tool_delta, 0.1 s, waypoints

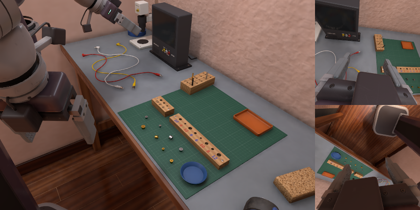R -162 280 283, 5 96 26, -100 3 6, 94. L -90 293 827, 71 65 29, 42 -5 -91, 90. Camera 549, 0 61 79, 100 -1 0

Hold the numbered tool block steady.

R500500500500500500500 L506535564502497499499
